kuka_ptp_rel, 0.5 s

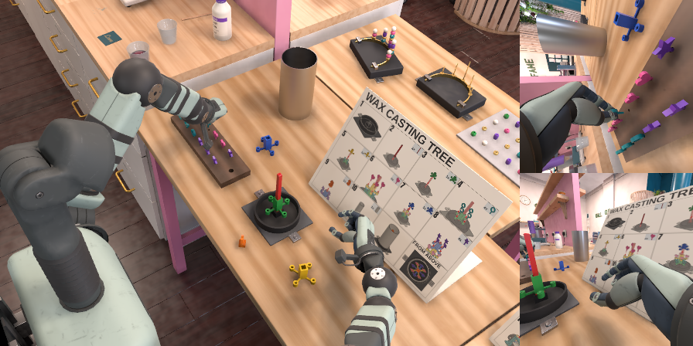R joints 92 23 48 67 -31 -20 -23, 618 23 76, -16 84 -52, 86 38 34, 17, tips 13 19 105, 13 59 105, 5 37 62, -8 34 56. L joints 135 12 -21 101 10 11 -24, 534 488 64, -7 51 -86, -99 -15 -1, 0, tips 12 -34 105, 15 -42 105, 5 -37 60, -8 -34 54. Torso joints 683. Base. Camera 65 -477 1093, 36 54 -76, 84 -54 1

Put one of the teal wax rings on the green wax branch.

R: PTP_REL {A1 -0.14, A2 -0.18, A3 0.08, A4 -0.38, A5 0.05, A6 -0.14, A7 0.11}
R: GRIP(16.6)
L: PTP_REL {A1 11.05, A2 -11.95, A3 7.25, A4 12.23, A5 6.38, A6 -4.57, A7 9.74}
L: SET_index({index_x -0.7, index_y 1.7, index_z 0.1})
L: SET_middle({middle_x 0.0, middle_y -0.1, middle_z -5.0})
L: SET_ring({ring_x 0.0, ring_y -0.1, ring_z -2.7})
